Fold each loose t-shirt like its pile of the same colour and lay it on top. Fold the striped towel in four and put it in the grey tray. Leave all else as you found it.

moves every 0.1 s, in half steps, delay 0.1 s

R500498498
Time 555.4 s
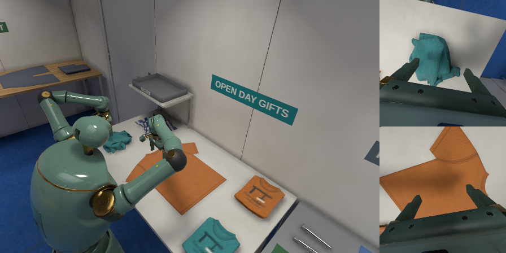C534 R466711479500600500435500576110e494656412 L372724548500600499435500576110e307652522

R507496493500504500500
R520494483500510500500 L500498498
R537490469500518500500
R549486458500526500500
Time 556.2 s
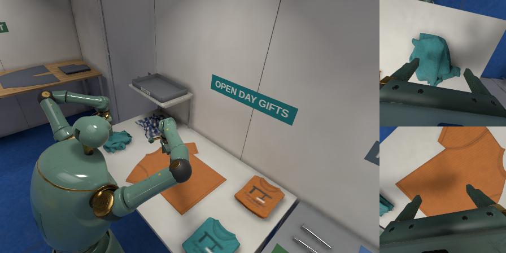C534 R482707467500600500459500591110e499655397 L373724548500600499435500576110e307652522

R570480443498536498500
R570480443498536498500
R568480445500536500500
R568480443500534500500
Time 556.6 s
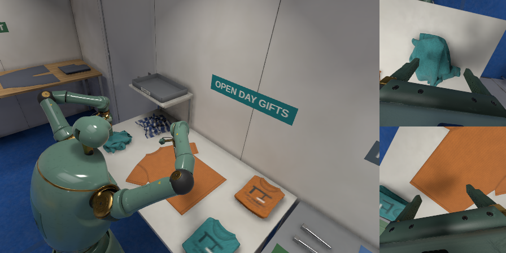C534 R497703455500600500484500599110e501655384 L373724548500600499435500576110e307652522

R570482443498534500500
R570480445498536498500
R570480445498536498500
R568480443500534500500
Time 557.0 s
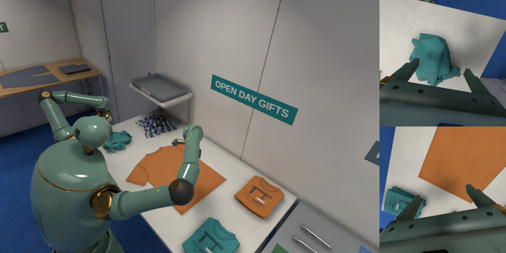C534 R512699443500600500511500599110e501656373 L373724548500600499435500576110e307652522

R568480443500534500500
R570482445498536498500
R570480445498536498500
R570480445500536498500
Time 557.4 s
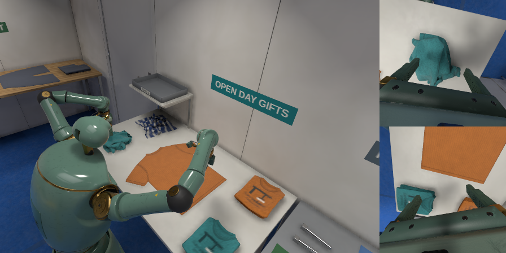C534 R527695431499600500536500593110e500656366 L373724548500600499435500576110e307652522

R566482446500534498500e501506490
R562484450498532498500
R553486459498526500500
R539486469500520500500
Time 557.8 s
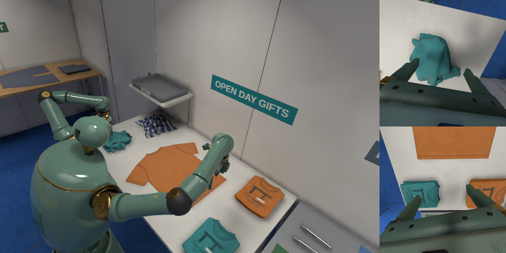C534 R541691420500600500558500582110e499657364 L373724548500600499435500576110e307652522

R524490479500512498500
hold
hold
hold
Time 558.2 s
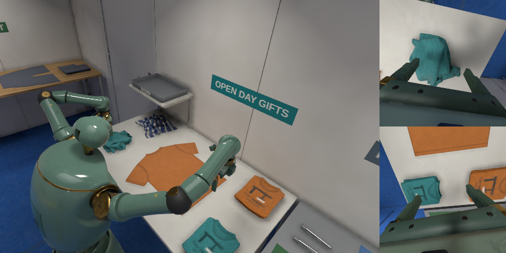C534 R546690416500600500564500577110e499656365 L373724548500600499435500576110e307652522

hold
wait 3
B500499500
B500491500
B500478500
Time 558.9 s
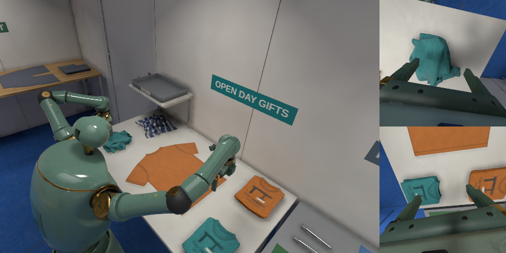C534 R546690416500600500564500577110e499656364 L373724548500600499435500576110e307652522

B500464500
B500454500
B500449501
B500450501
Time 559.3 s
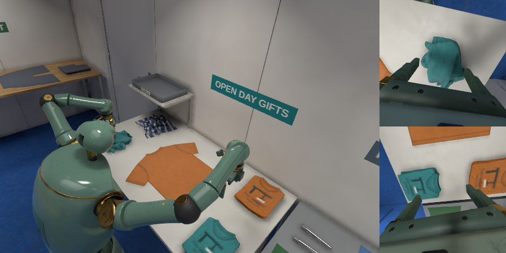C534 R555690406500600500564500577110e508656354 L382724538500600499435501576110e316652512

B500455501
B500464500
B500477500
R496496502
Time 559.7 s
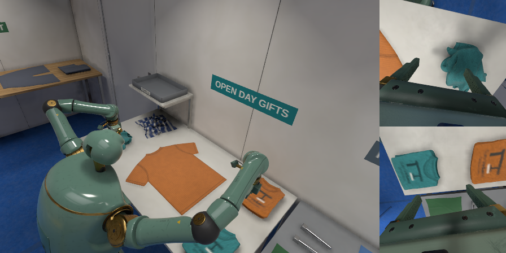C534 R567690391500600500563500577110e520656340 L394724523499600499435500576110e328652497

hold
hold
hold
hold
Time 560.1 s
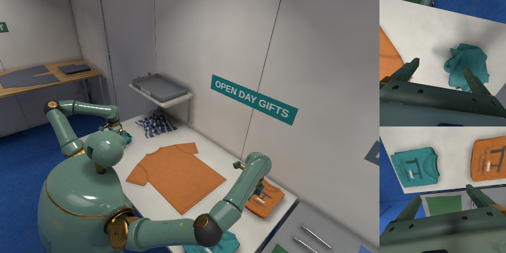C534 R568689390500600500563500577110e522656338 L395724522500600499435500576110e330652495

hold
hold
hold
hold
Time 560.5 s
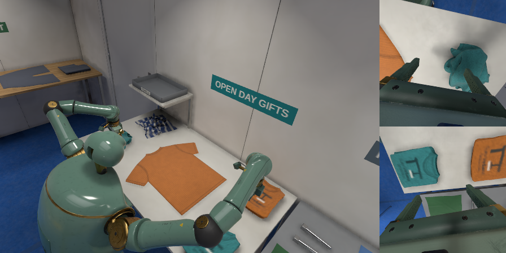C534 R568690390500600500563500577110e522656338 L395724522500600499435500576110e330652495

R492502503500504500500 L508498497500508500500
R483506506500510500494 L516496496500516500494
R473512511500516500500 L524494495500524500500
R467516514500520500496 L532492494500530500494
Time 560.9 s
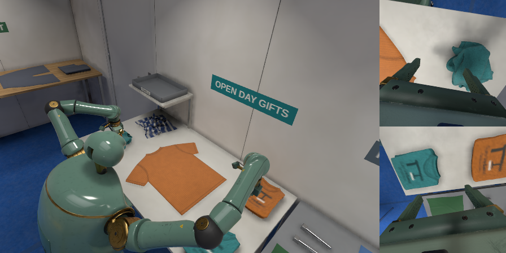C534 R566691391500600500567500574104e522657337 L397724521499600499442500581104e331652497

R464518517500522500500 L535492492500534500500
R462520517500524500496 L537492487500536500495
R460520517500524500500 L536492485500538498500
R460520517500524502495 L535494486502540498496
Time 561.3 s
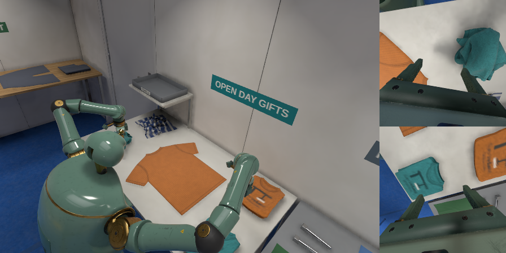C534 R558695395501600500579500561096e523659335 L405722519499600499464500593095e336653501

R460522519502526502500 L533496486502540498500
R460522519502526500496 L532496482500538500496e524502517
R460522517500524500500 L530494480500538500500
R462522515500524500495 L528496480500538500495
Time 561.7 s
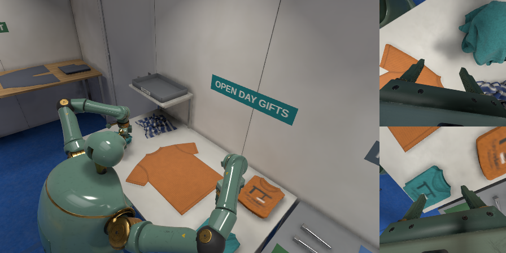C534 R550700399501600500589499546087e524663333 L412722515499600500493500600087e341653505

R462522515500524502500 L528498480500538498500
R462522515500526502496 L528498478500538498496
R462524517500526500500 L526498479500538498500
R462522517500524500496 L523498477500538500495
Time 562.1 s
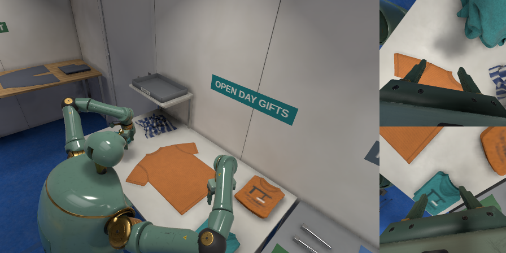C534 R541705402500600500596500528078e525666333 L418721511500600500522500598078e347652507

R462522515500524500500 L523498475500538500500
R462524515502524500495 L523498475500538500496
R464524515502524500500 L523500475500538498500
R463524513502526502496 L521500473498538498496e520506512
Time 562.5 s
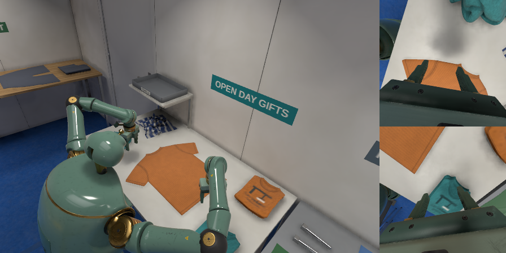C534 R533711406501600500599499510069e526668334 L424721506499600500549500587069e352650508

R464524515504526500500 L519500472496538497500
R464524515506526499496 L518502470494538497496
R464524515506526499500 L516506466492538497500
R465526514506526497496 L514510464492538497496
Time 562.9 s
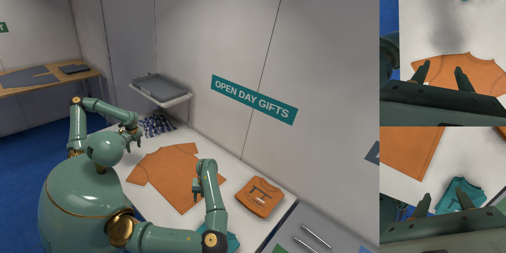C534 R525716409501600503600499491061e528672336 L428722500501600496572502570061e356651511

R465526514506526497500 L511512462492536497500
R465526514506526499496 L509514463492536497496
R465526512506528499500 L507514461492538497500
R465528512506528497496 L507516457492538497496
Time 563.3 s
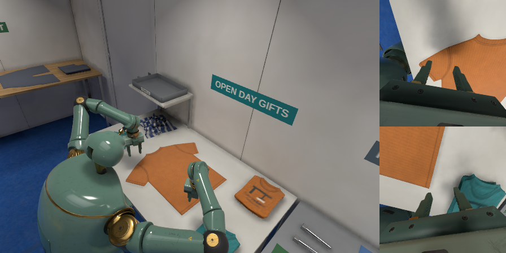C534 R518722412504600506596498471053e529675338 L431724492501599490588504547053e360653513

R465528512506526497500 L503520455492538497500
R465526512506526499496 L501522456492538497496e518522516
R467526512506526499500 L500524454492538497500
R467528512506526497497 L498524452492536497496
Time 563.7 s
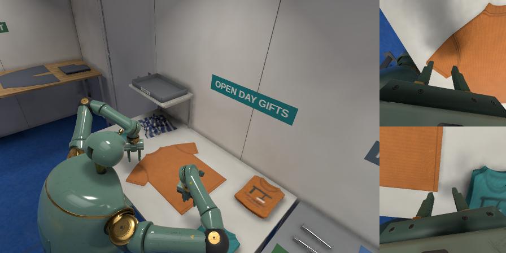C534 R511728415507599509588498453045e530678341 L431729482499599484598504520045e365655515

R467528512506526497500 L496524450492536497500
R467528512506526499496 L496526450491536495497
R469528510506526499500 L494526452492536497500
R471526508504522498500 L495524456492532497500
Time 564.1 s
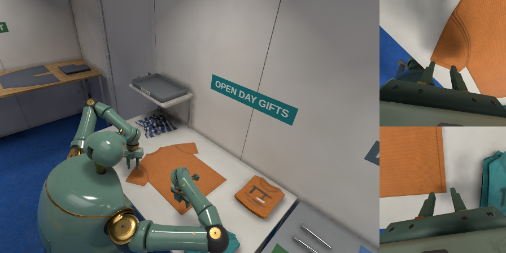C534 R504734418510599511577499436038e532682346 L431735472496598478600502492038e371658517

R477520507504518498500 L496518464494526497500
R485514506504514500500 L495512472496518499500
R490506501 L496506484498510498500
R496500499500502500503 L499502494498504498503
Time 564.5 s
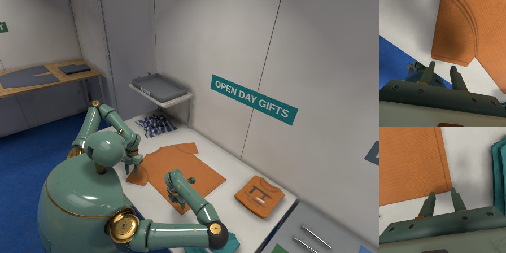C534 R500738419513598512569500427038e532685351 L429738465493597476597500475038e377660518

L498500500498500500500
R500500500500500500497
L500498500500498500495
hold
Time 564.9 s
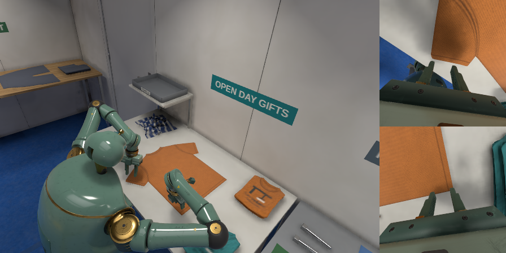C534 R500739419513598512568500427036e532685352 L429738465493596475597500474041e377660518

hold
hold
R502514502e500500500 L500516498
R504532503 L500532498502502500500
R505538505 L500540498
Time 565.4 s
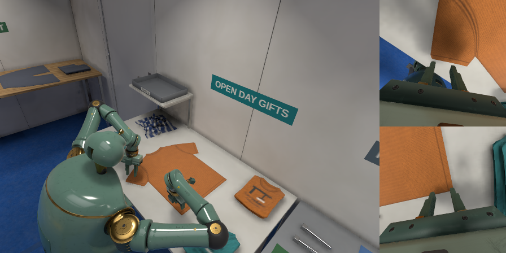C534 R500740419513598512568500427036e532685352 L429740464494597475597500475036e378661519

R503536506 L498536496e515524508
R500520504 L498522498
R500506500
hold
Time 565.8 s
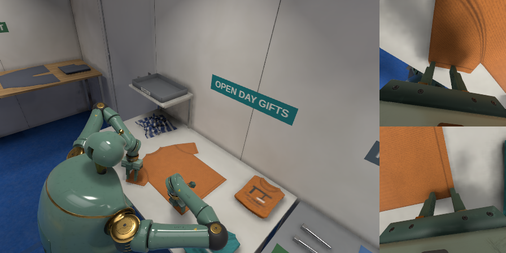C534 R501747421513599512568500427036e533689353 L429747464493597475597500474036e381665520

hold
hold
R500500500 L500500498
R500502500 L500502498
L498504498
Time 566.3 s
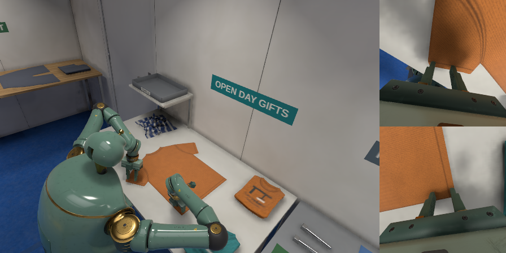C534 R501747420513598512568500427036e533689352 L429747464493597475597500474036e381665520

L498504500
R498500498 L500504500
R498502498
L500502498
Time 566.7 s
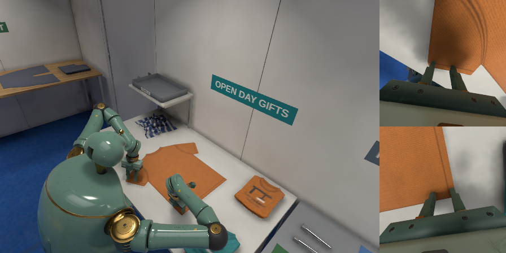C534 R501747420513598512568500427036e533689353 L429748464493597475597500474036e382666520

L498504500
R500500500 L498504500
R500502500 L500504500
L500504498
